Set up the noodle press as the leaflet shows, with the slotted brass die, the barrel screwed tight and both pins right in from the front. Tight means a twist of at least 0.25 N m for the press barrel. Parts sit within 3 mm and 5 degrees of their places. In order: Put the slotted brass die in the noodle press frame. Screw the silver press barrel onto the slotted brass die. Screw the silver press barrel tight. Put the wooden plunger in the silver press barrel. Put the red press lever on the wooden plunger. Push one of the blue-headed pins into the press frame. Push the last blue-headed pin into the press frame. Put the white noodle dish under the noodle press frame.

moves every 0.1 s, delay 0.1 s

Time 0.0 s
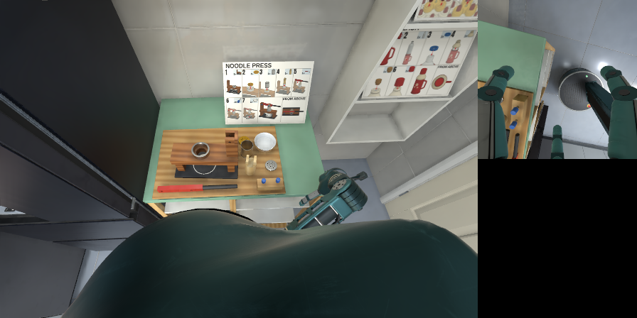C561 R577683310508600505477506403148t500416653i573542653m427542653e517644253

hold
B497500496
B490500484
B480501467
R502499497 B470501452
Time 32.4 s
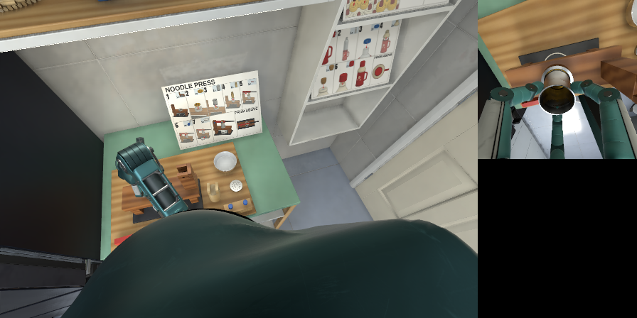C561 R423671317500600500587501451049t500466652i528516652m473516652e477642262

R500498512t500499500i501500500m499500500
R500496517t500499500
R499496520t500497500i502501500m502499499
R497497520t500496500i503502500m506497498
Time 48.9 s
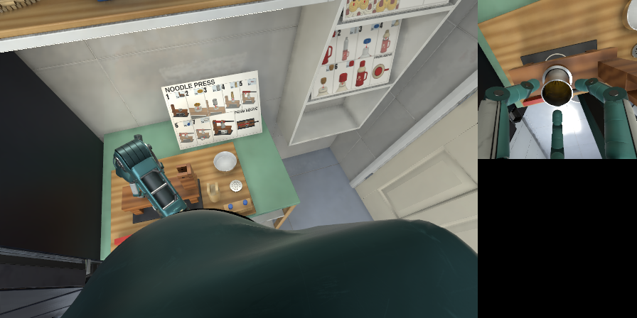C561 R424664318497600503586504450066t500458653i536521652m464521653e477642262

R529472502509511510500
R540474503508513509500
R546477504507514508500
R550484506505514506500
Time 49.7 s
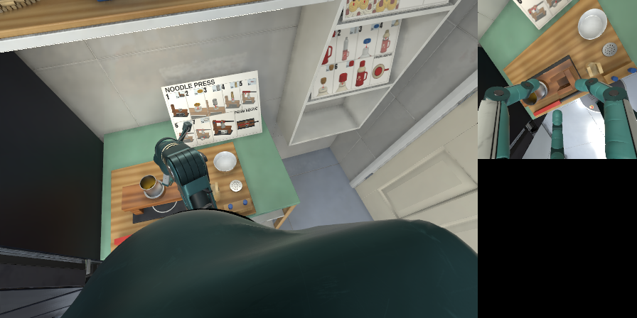C561 R458650322484596523561528426066t500458653i536521652m464521653e493646251

R541532505491509495500
R528543502490507494500
R517550499490505494500
R508551498491503494500
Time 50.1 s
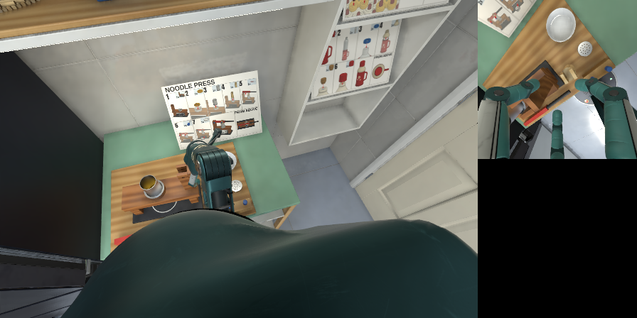C561 R474665323493599512553514416066t500458653i536521652m464521653e495647247

R504549497492502495500
R501538498494501496500
R500526499497500497500
R500512500499500499500
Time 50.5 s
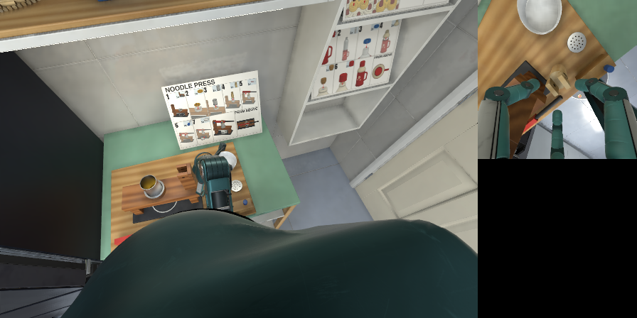C561 R476683322500600501551501414066t500458653i536521652m464521653e495647245

R500504499
R500500499500500500500
hold
R500501500
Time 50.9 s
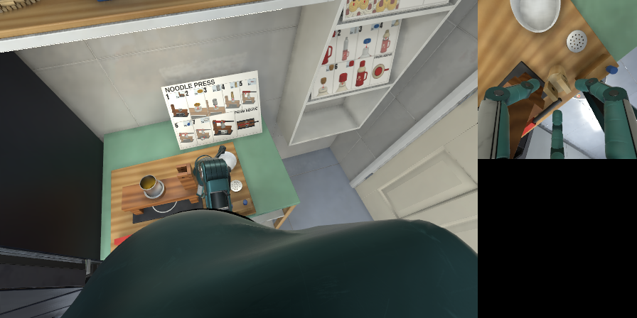C561 R476685322500600500551500414066t500458653i536521652m464521653e495647244

R500507500
R500515500
R500519499
R499518500
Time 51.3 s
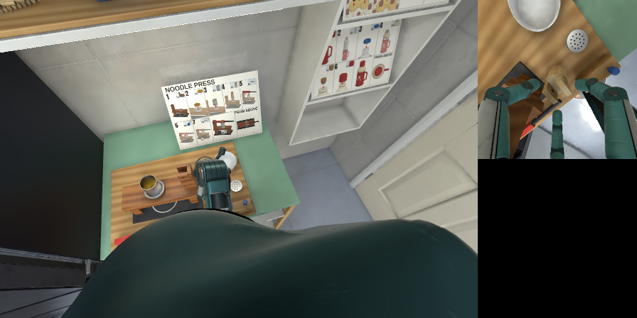C561 R476689322500600500551500414066t500458653i536521652m464521653e495647243

R499516500
R500514500
R500512500
R500510500
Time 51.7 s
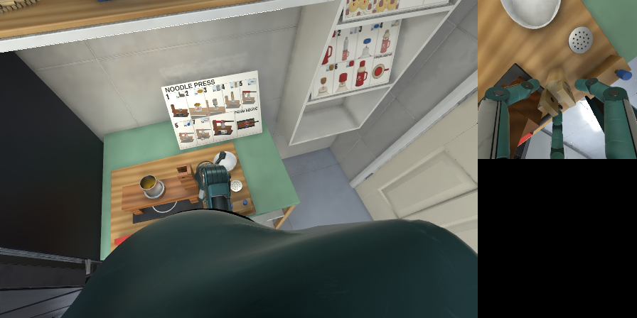C561 R476696322500600500552500414066t500458653i536521652m464521653e495647242

hold
R500502500
hold
hold
Rt500504500i498499500m503499500
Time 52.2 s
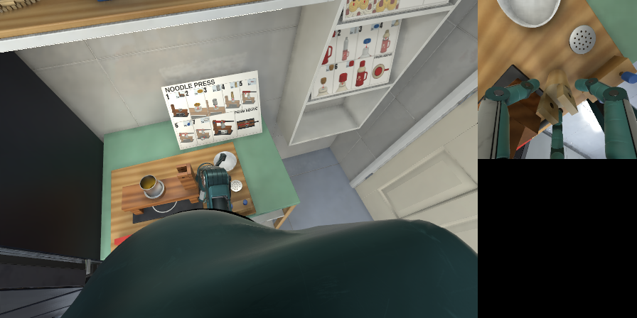C561 R476698322500600500551500414066t500458653i536521652m464521653e495647242

Rt500506500i496498500m504497500
Rt500506500
Rt500506500i496498500m504497500
Rt500506500i496498500m504497500
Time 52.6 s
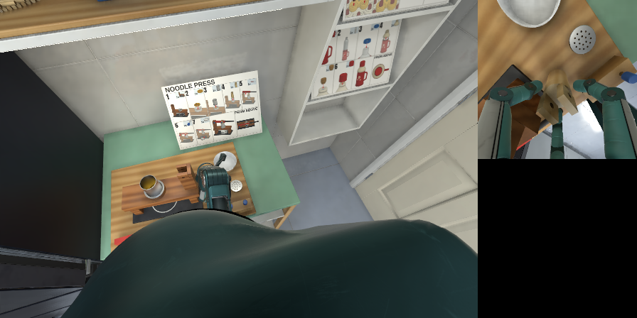C561 R476698322500600500551500414056t500465653i532519652m468518653e495647242

Rt500506500i496498500m504497500
Rt500506500i496498500m504497500
Rt500501500i496498500m504497500
Ri499500500m504497500
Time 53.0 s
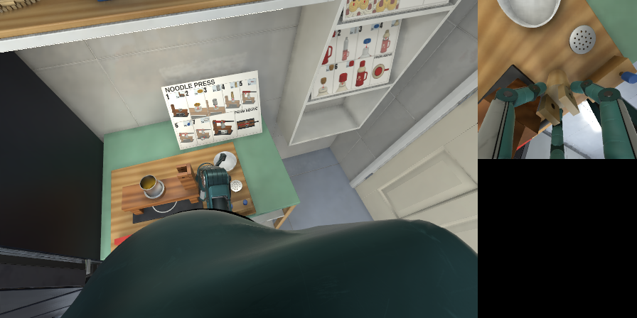C561 R476698322500600500551500414046t500471653i528516652m473516653e495647242

Rt500507498i494496498m507496498
Rt500518493i482490492m517490492
Rt500526488i472483485m527484484
Rt500526487i470482483m529483483
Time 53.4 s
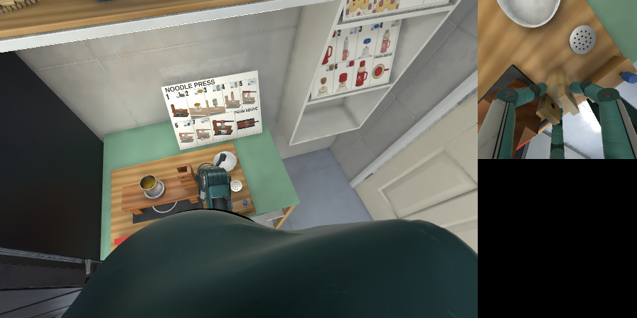C561 R476698322500600500551500414042t500472652i527516652m475514652e495647242

hold
Rt500525488
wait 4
R500499500
hold
hold
hold
R501491500
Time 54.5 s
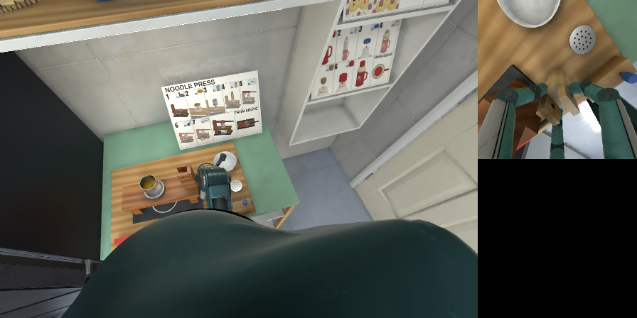C561 R476698322500600500551500414042t500473652i527516652m475514652e495647242

R501481500i471482484
R502470501i471482484
R503463501i471482484
R505459502i471482484
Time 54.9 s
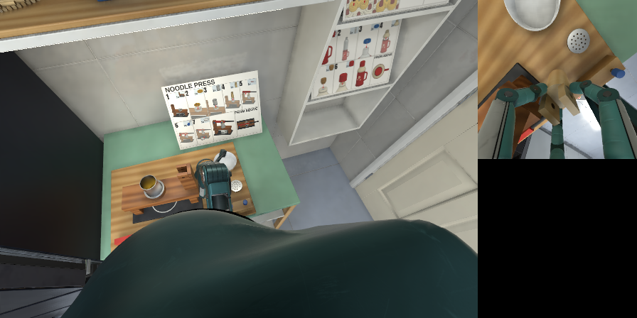C561 R476687322500600500551500414042t500473652i527516652m475514652e495647244

R506461503i471481484
R505470502i471481484m528484484
R503479502i471481484
R502489501i471481484
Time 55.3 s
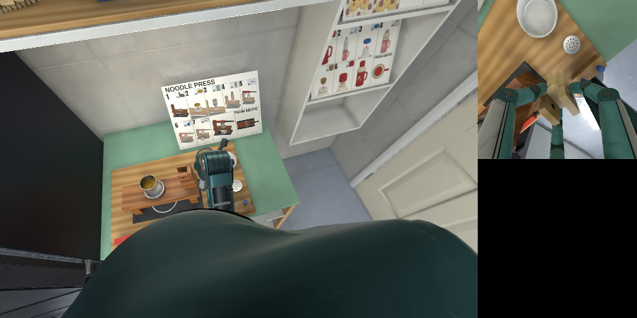C561 R478674323500600500551500414042t500473652i527516652m475514652e495647249

Ri471481484
Ri471481484
Ri471481484
Ri471481484 B499500500
Ri471481484 B491500500
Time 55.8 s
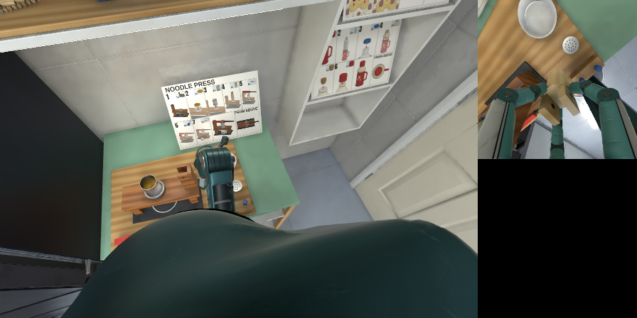C561 R479673323500600500551500414041t500473652i527516652m475514652e495647250

Ri471481484 B477500500
Ri471481484 B461500498
Ri471481483 B450500497
Ri471481483 B446500497
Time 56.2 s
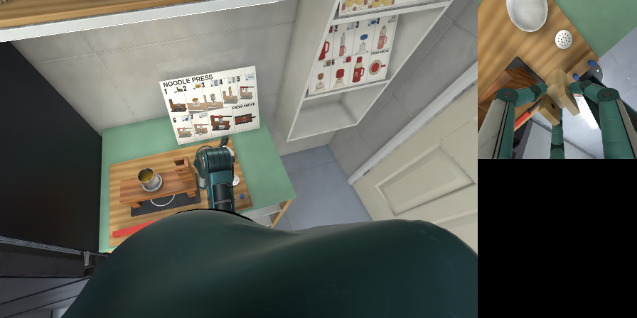C562 R479673322501600500551499414041t500473652i527516652m475514652e495646249

Ri472481483 B448500498
Ri472481484 B457500498
Ri472481484 B470500499
Ri472480484
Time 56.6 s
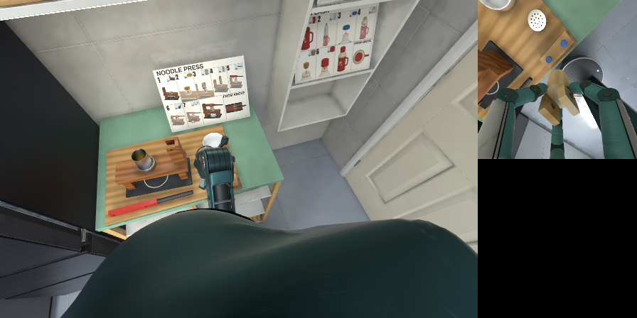C561 R478673324500600501551501414041t500473652i527516651m475514652e493647252

Ri472480484
Ri472480484
Ri472480484
Ri472480484
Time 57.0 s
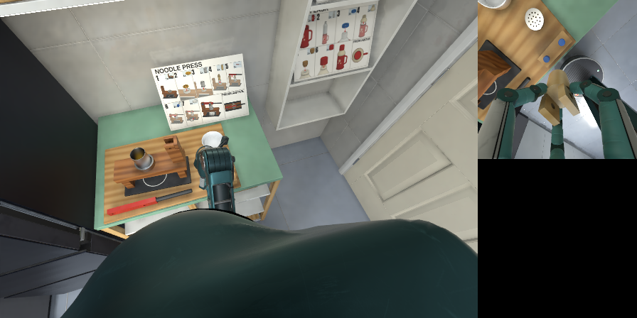C561 R479673322500600500551500414041t500473652i527516652m475514652e495647249

Ri472480484
Ri472480484
Ri472480483
Ri472480483
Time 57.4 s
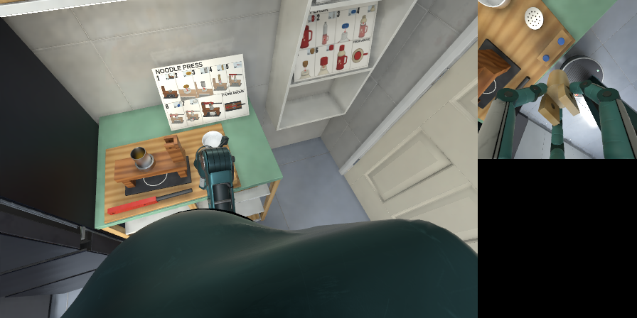C561 R479673323500600500551500414041t500473652i527516651m475514652e494647250

Ri472480484
Ri472480484
R497497500500498500500i472480483
R490495503500495500500i472480483
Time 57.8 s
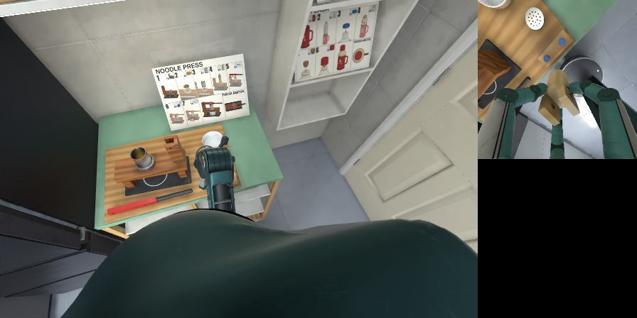C561 R478673323500600500552500415041t500473652i527516651m475514652e494647250

R480491507500490500500i472480483
R471488510500485500500i472480483
R465485512499482500500i472479483
R464483512499481500500i472479483
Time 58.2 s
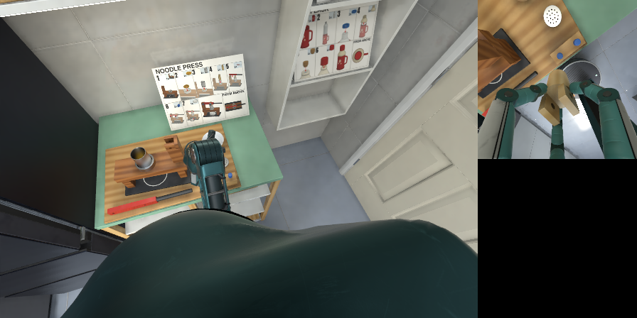C561 R467668327501600500568499427041t500473652i527516651m475514652e491645259

R463482511500480500500i472479483
R463483510500480500500i472479483
R464483510500481500500i472479483
R464482510500481501500i472479483
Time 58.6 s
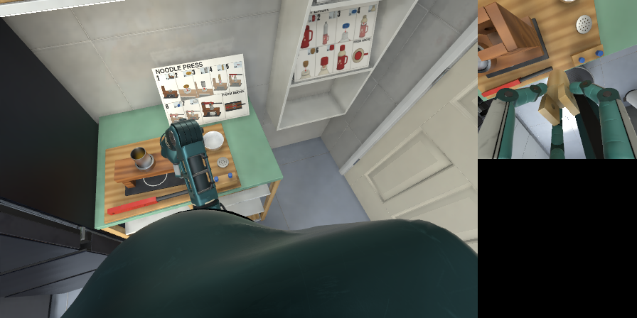C561 R452661331502600500586499449041t500473652i527516651m475514652e484640271

R465482509500481501500i472479483
R466482508500480500500i472479483
R467482507500480500500i472479483
R468481506500481500500i472479483
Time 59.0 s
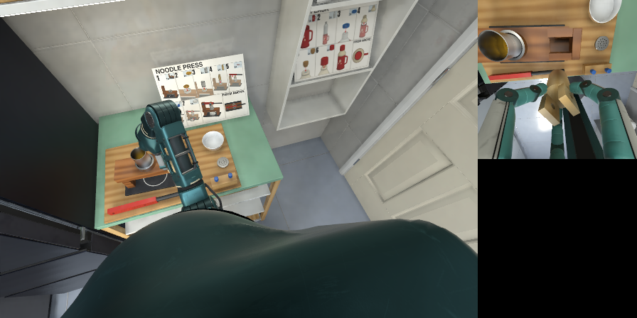C561 R437654335502600500597498476041t500473652i527516651m475514652e476633281

R469481507500481501500i472479484
R470482509500481501500i472479484m527484485
R471484510500481501500i472479483
R473486511500480500500i472479483
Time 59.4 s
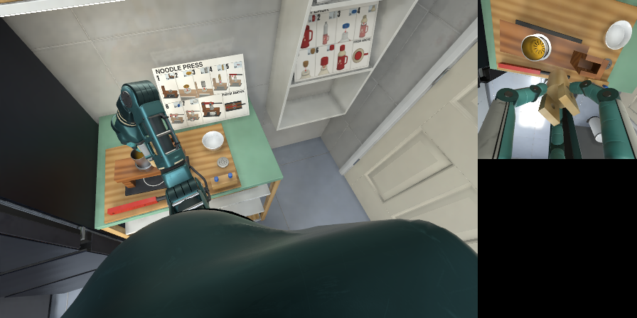C561 R424647338501600501600499504041t500473652i527516651m475514652e468624290

R474489512500480500500i472479483
R475492512500481501500i472479484
R476496510500481501500i472479484
R478499509500481501500i472479484
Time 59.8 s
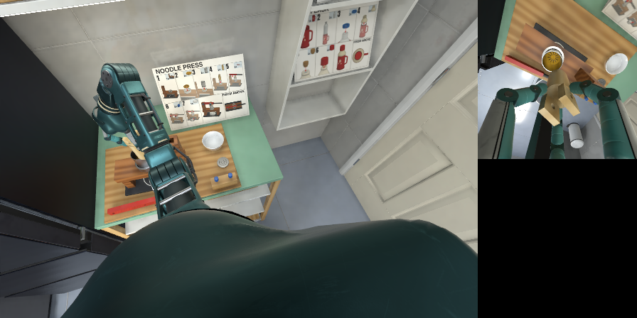C561 R413643343501600500595499532041t500473652i527516652m475514652e461613297

R483503508500481501500i472479483
R488506506501481501500i472479483
R492507503501484501500i472479483
R496506502501488501500i472478483
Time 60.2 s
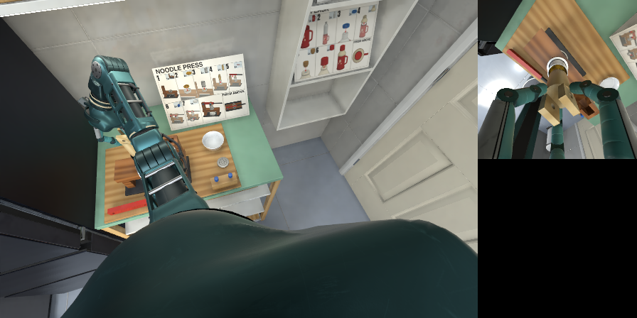C561 R408646345500600501583499556041t500473652i527516651m475514652e456605301

R498503501500493501500i472478483
R500501500i472478483
Rt501525488i472478483m527484485
Rt501525488i472478483
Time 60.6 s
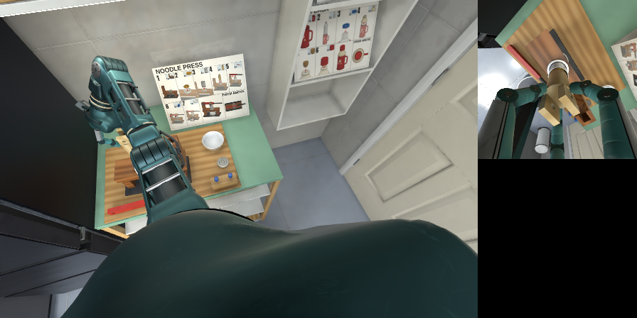C561 R407647346499600501579500561041t500473652i527516651m475514652e456604302

Rt501525488i472478483
R500501500t501525488i472478483
R501502501501501499500t501525488i472478483
R501505501t501525488i472478483
R501508500t501525488i472478483
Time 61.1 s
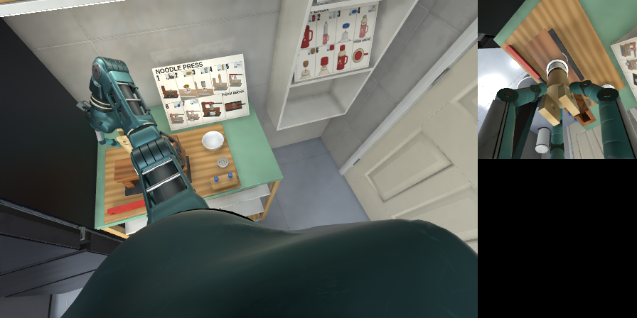C561 R407648346500600502580499560041t500473652i527516651m475514652e456604301

R500513499t501525488i472478483m526484485
R500518499t501525488i472478483
R500523500t501525488i472478483
R500528500i472478483
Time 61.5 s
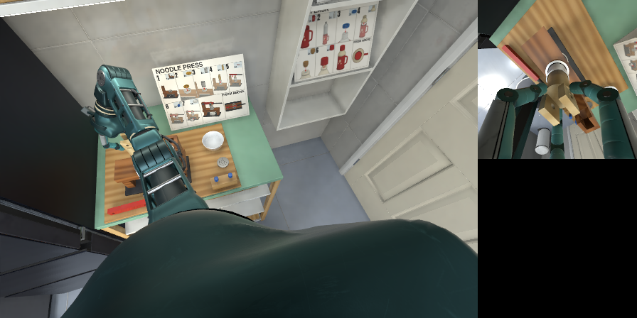C561 R407655346500600502580499560041t500473652i527515651m475514652e457606300

R500528500i472478483
R501524500i472478483
R500517500i472478483m526484486
R500511500i472478483
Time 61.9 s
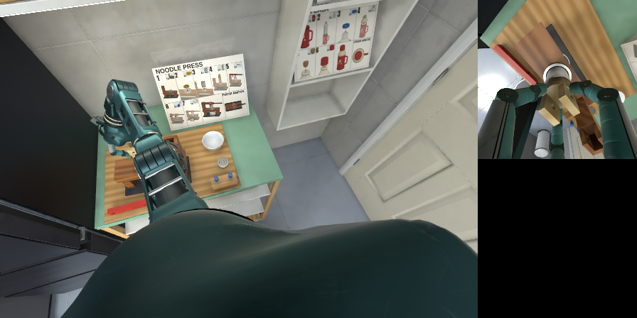C561 R407666346500600502580499560041t500473652i527515651m475514652e457607300

R500505500i472478483
Ri472478483
R500500500i472478483
Ri472478483
Ri472478483
R500500500t500513495i485488493m514492494
Rt500499500i499500500m501500500
Ri501500500m499500500
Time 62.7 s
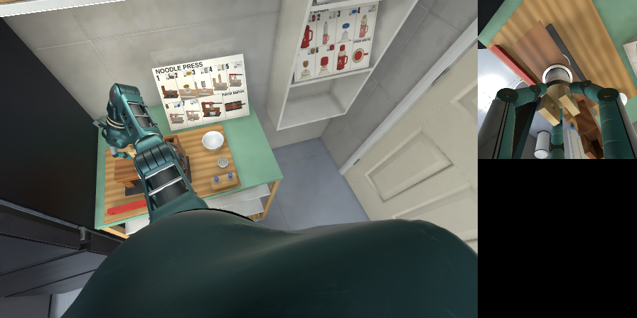C561 R407667346500600502580499560043t500472652i528516652m475515652e457607300

Rt500499500i501501500m499501500
Rt500499500i501501500m499501500
Rt500498500i501501500m498501500
Rt500493500i505503500m495503500
Rt500493500
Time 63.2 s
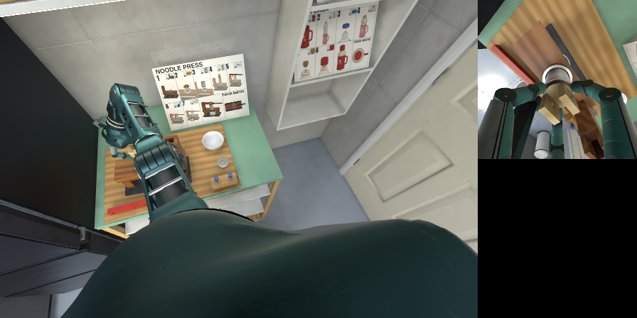C561 R407667346500600502580499560049t500469653i530517652m472516652e457607300

Rt500495500i502501500
hold
R500496500
R500489500
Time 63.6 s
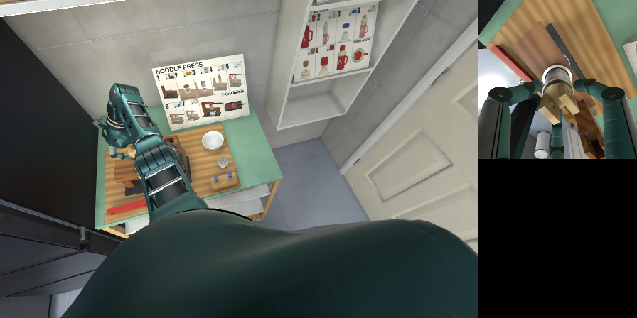C561 R407667346500600502580499560059t500462653i533519652m468518652e457607300

R500479500
R500470499
R501465500
R501463500
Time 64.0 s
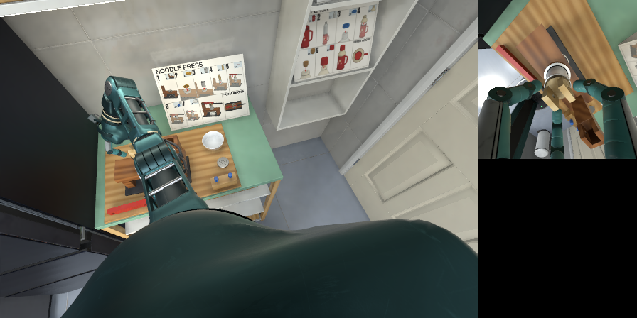C561 R407657346500600502580499560058t500462653i533519652m468519652e457607300

R500468500
R499476500
R499486500
hold
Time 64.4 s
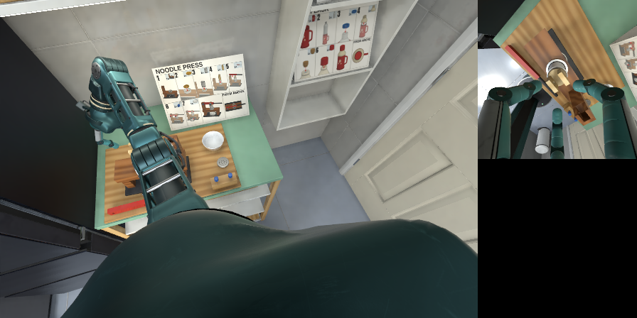C561 R407645346500600502580499560058t500462653i533519652m468519652e456604302

R500499500
hold
hold
B504500498
B516500491
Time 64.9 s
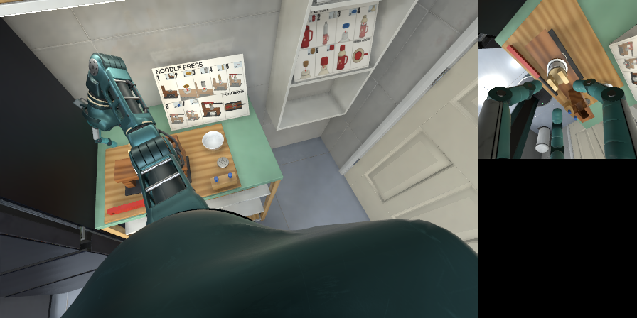C561 R407645346500600502580499560058t500462653i533519652m468519652e456604302

B532500483
B545499477
R498505508 B548499476
B543499478
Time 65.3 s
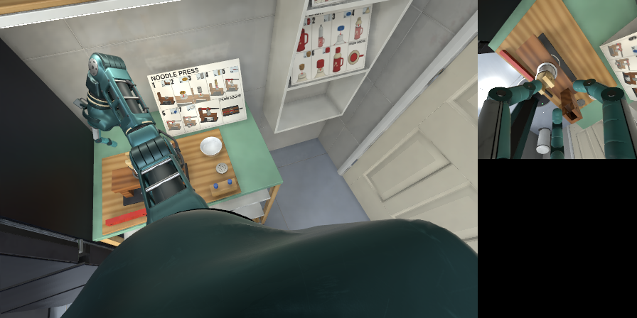C561 R407644346500600502580499560058t500462653i533519652m468519652e455604306

B530500486
R503495493 B513500494
hold
hold
